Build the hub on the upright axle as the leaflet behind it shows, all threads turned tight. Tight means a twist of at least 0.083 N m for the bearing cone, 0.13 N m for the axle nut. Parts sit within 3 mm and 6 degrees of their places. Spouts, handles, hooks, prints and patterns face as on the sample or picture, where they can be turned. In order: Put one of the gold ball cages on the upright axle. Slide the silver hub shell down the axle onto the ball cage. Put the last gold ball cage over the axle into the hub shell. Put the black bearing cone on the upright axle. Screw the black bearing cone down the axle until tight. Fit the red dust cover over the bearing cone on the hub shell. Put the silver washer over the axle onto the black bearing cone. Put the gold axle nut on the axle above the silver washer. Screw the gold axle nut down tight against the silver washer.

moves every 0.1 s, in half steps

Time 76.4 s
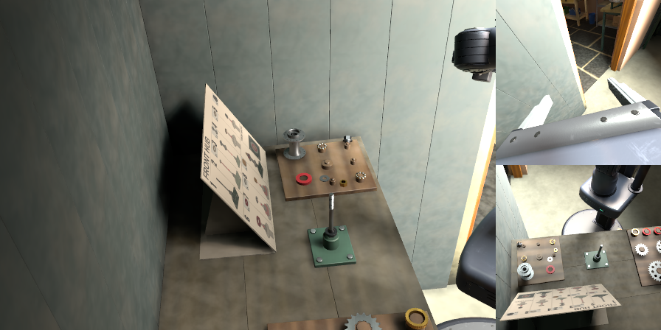C539 R630649506551553568583491444110e661583420

hold
R496506501500498500500
R487516500497492501500
R471532499493484502500
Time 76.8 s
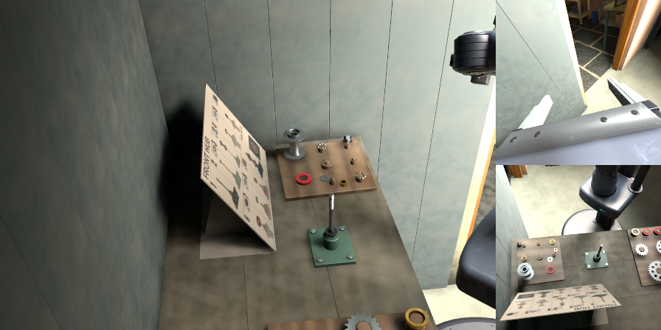C539 R628652506548554569585491448110e661583420

R456548499491476503500
R446560500490470505500
R442564499489468507500
R440566496487468507500
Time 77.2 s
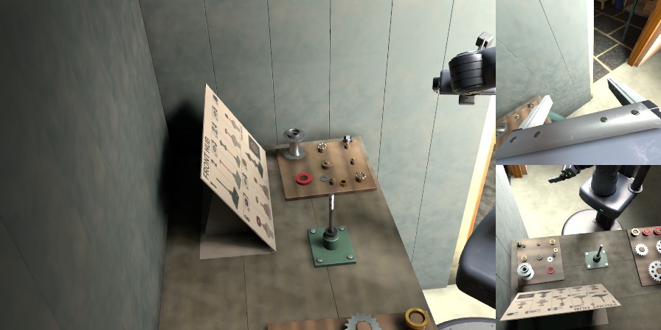C539 R616665506530561573595491469110e658581424

R440566496487466507500
R440566496489466507500
R440566496489466507500
R439566495488466505500
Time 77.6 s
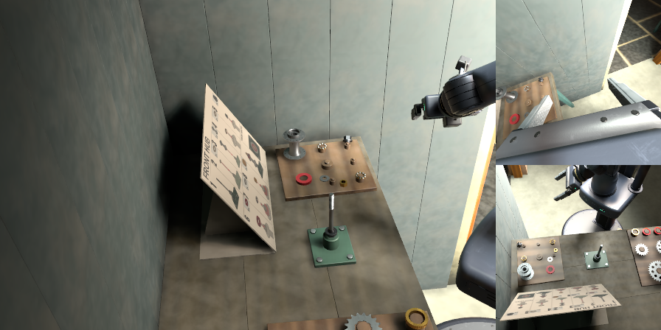C539 R603680505508568573600494495110e650580430

R439566494488466505500
R441564494489468507500
R445562493489470507500
R456550495490474505500
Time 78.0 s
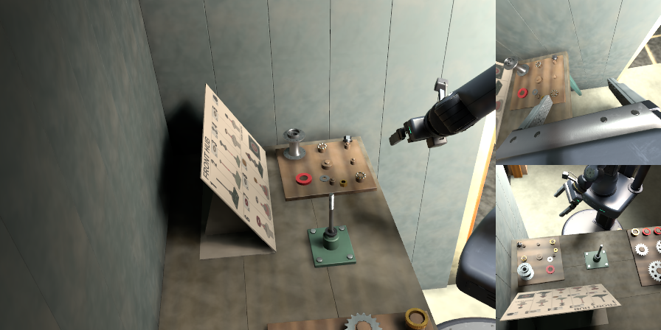C539 R590694503489574566598498518110e637579438

R470532495493482502500
R484518497497490501500
R494506500499496502500
R502500501
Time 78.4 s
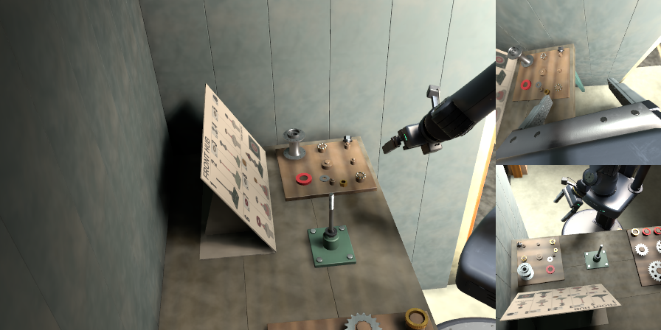C539 R587697503484575564597500525110e631580442

hold
hold
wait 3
R487504507500500500460
R473512513500500500460
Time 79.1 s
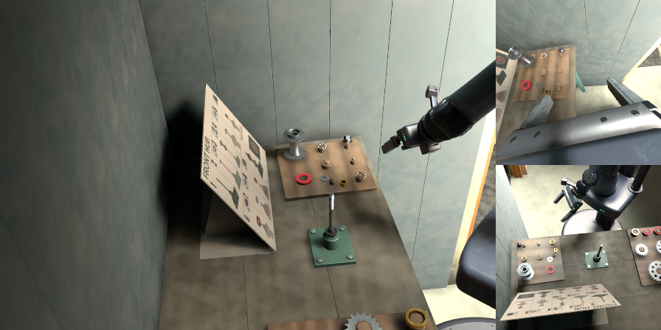C539 R585698503484575564597500525103e630580442

R450522524500502500460
R432528531500502500460
R422534536500502500460
R424538535500502500460
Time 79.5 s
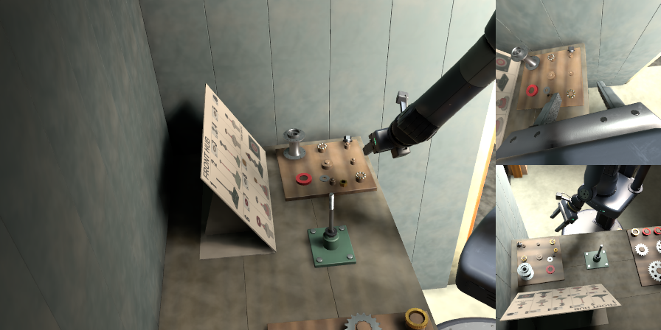C539 R570704510485575564597499523067e614584451

R442542526
R463544518499500502500
R485538508
R497532501
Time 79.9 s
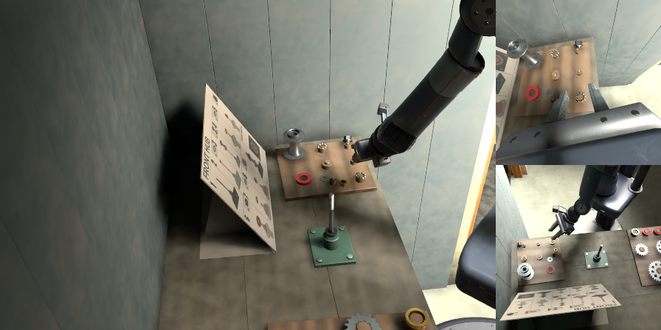C539 R563714514485575564597500523040e601591459

R500518500
hold
hold
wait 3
R504498501
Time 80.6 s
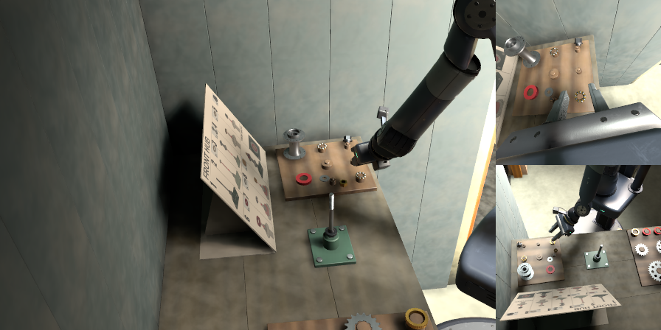C539 R563715514485575564597500523040e599593460

hold
hold
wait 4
R500510500
R496522501
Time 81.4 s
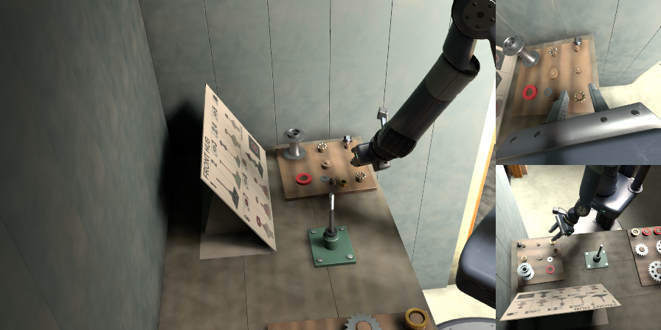C539 R563717514485575564597500523040e598593460

R492532504
R492536506
R497534503
R500526500
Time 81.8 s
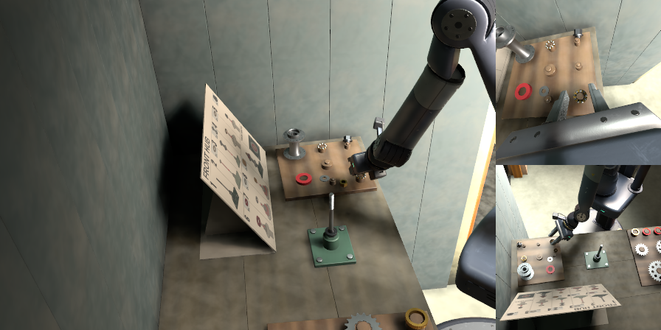C539 R561724515485575564597500523040e592598464

R500520500
R500516500
hold
hold
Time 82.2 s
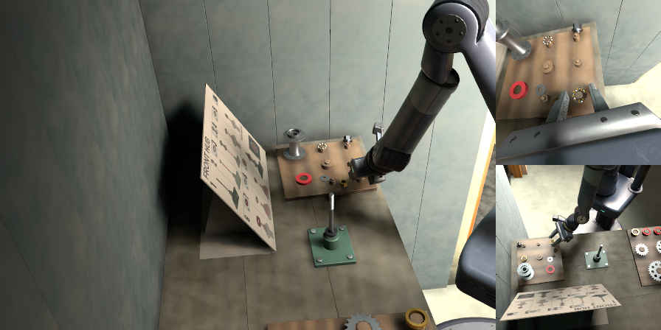C539 R561727514485575564597500523040e589601466

hold
R502500501500500500485
hold
hold
hold
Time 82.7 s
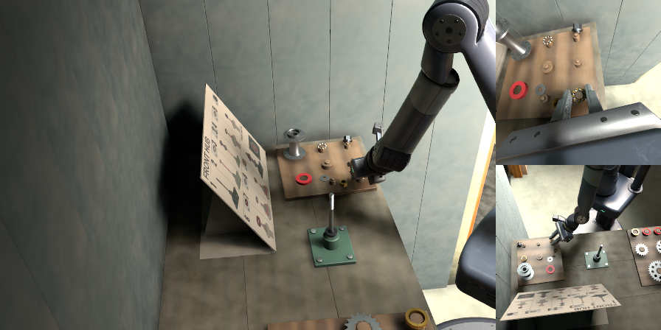C539 R561727515485575564597500523028e589601466

hold
R503498499500500500497
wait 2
R502500501
hold
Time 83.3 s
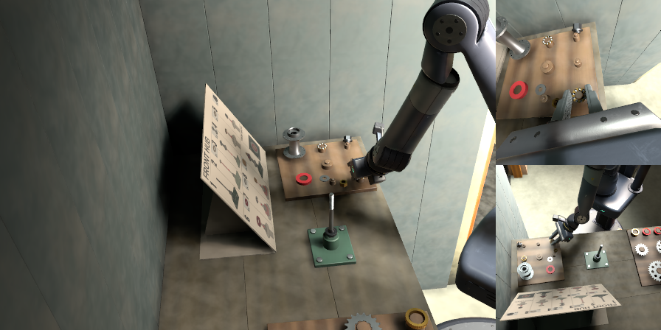C539 R561727514485575564597500523028e589601466

hold
R500496500
R500486500
R502472501
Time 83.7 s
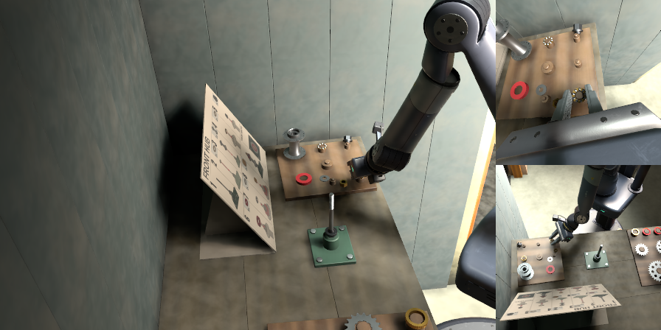C539 R561726515485575564597500523028e590600465

R503458499
R500448494500498500500
R493442469500492500500
R484440443500484500500
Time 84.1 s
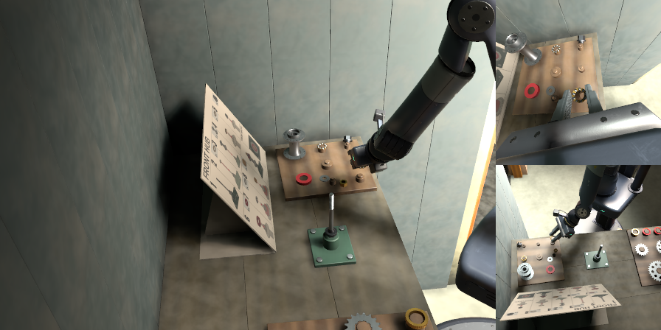C539 R560715512483575564597500525028e598593459

R476440423500478500500
R474446416500476500500
R474450416500476500500
R476450417500476500500
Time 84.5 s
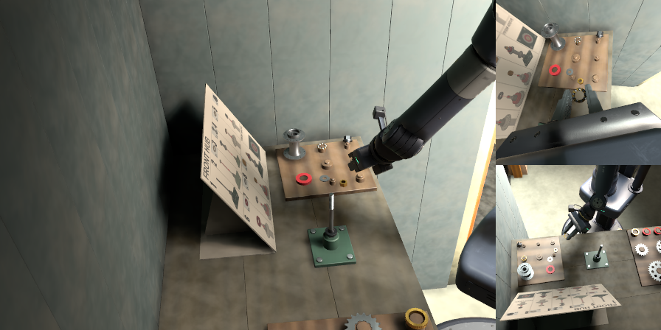C539 R555703494473575560591500542028e609585446

R474450414500476500500
R474450414498476499500
R474450416498476499500
R474450416500476500500
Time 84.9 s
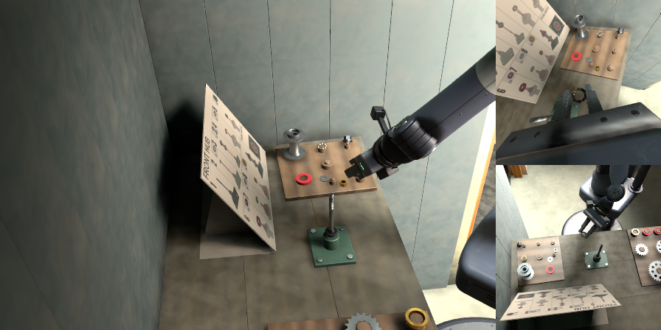C539 R549692475462575554582500558028e622581438

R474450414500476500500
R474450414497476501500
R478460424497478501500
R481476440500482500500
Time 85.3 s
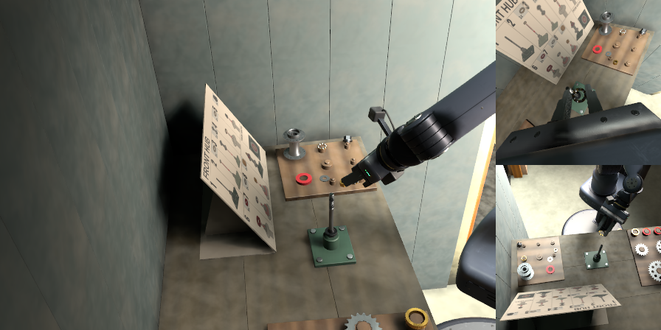C539 R543682457453575546570500571028e632579435

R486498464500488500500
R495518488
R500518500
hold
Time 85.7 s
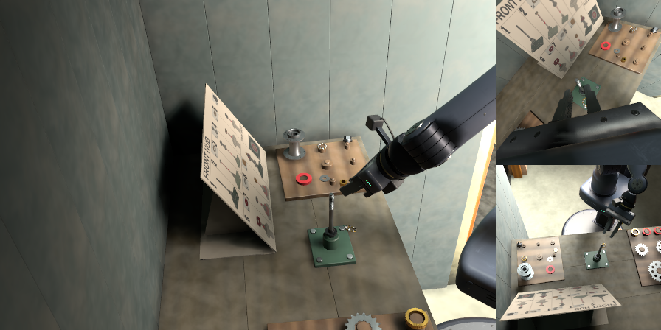C539 R541684452451575544566500575025e630580434

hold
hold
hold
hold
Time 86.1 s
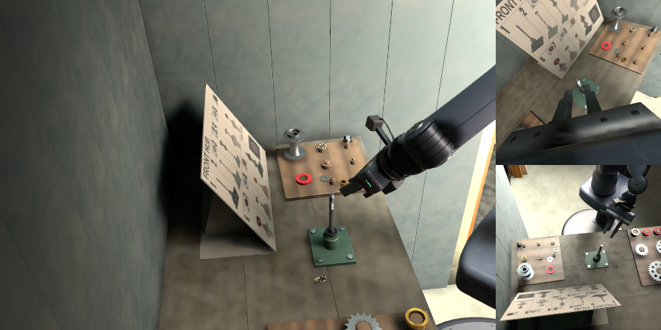C539 R541684452451575544566500575025e630580434

hold
hold
R492506491500500500517
R479514479
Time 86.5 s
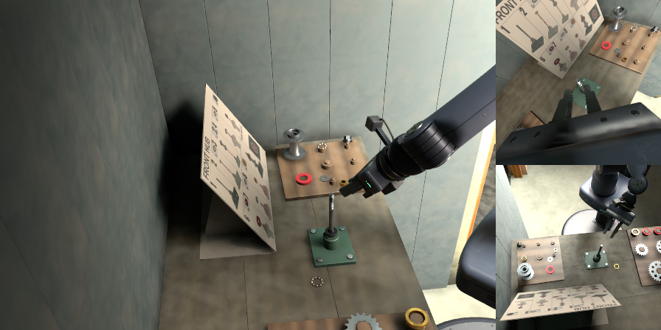C539 R541684451451575544566500575026e628580434

R463524459
R450534445
R445548441
R448558444
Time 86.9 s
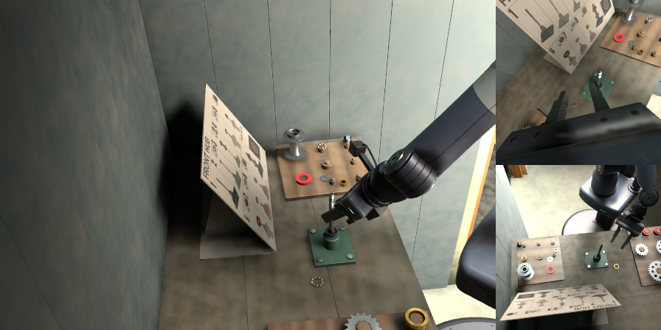C539 R530692440451575544567499575042e613584428

R461564458
R475570473
R488574486
R496576492
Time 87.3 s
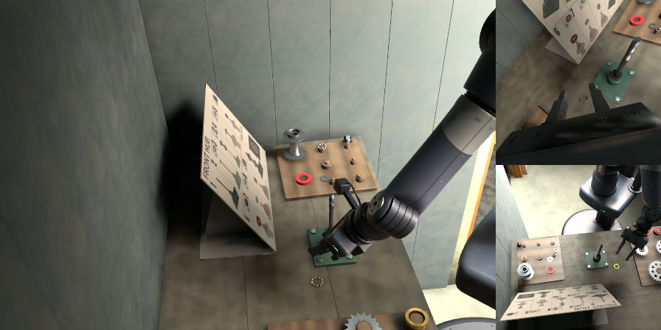C539 R524708433451575544567499575042e596592421

R501576498
R502574501
R501560503
R501538503
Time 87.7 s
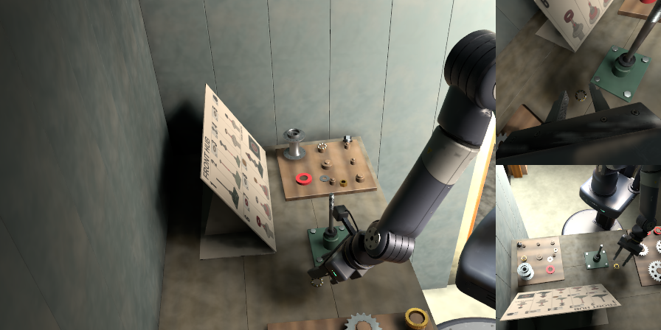C539 R523723433451575544567500575042e584601417

R502516501
hold
hold
hold
R502500501500502500500
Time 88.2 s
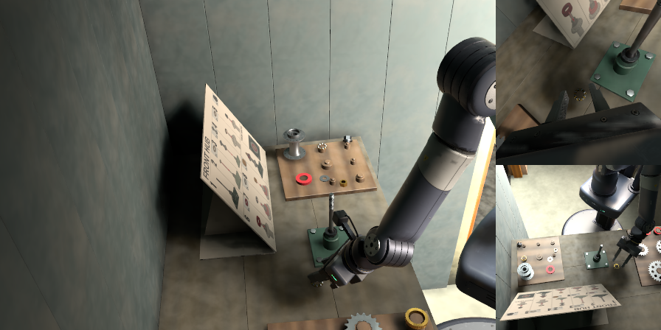C539 R524726433451575544567500575042e582603417

hold
hold
R501498503
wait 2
R497508503
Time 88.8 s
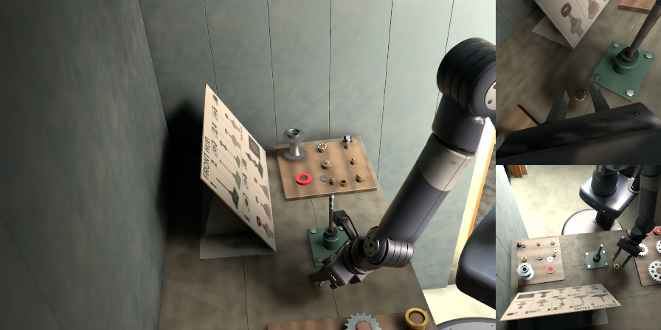C539 R524726433452575544567500574042e582603417

R492518504
R491522503
R495522503
R499520502
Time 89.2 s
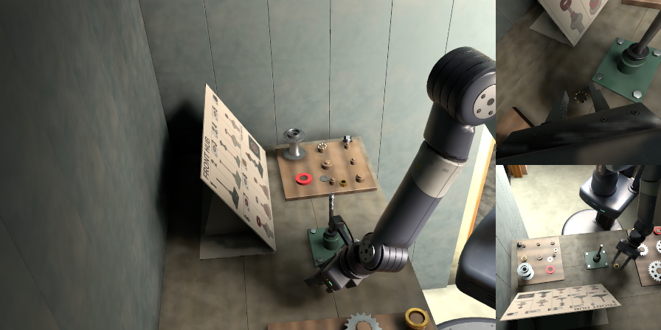C539 R522730434452575544567500574042e578606416

R499516502
hold
R502502501
hold
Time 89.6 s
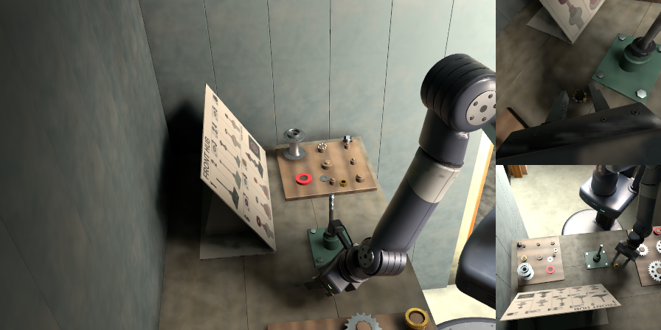C539 R522733434452575544567500574042e576608416

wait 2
R502500501
R502504501
R502506501
R500504500
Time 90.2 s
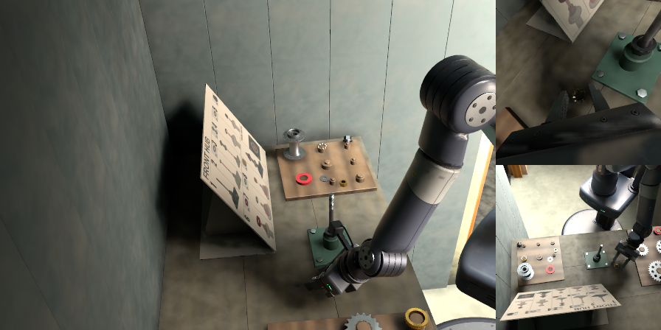C539 R522733434451575544567500574042e576609416

R502498501
hold
hold
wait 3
R499500502500500500483
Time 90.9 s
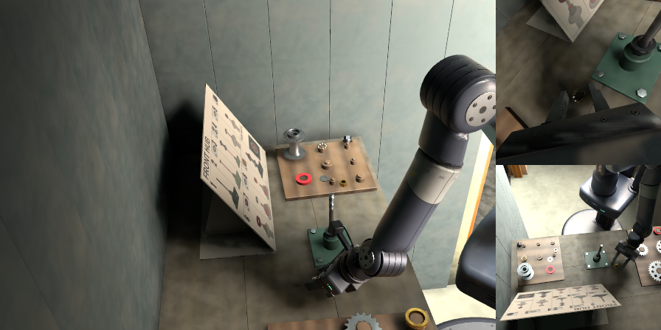C539 R522733434452575544567500574040e576609416

hold
hold
hold
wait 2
R502486501
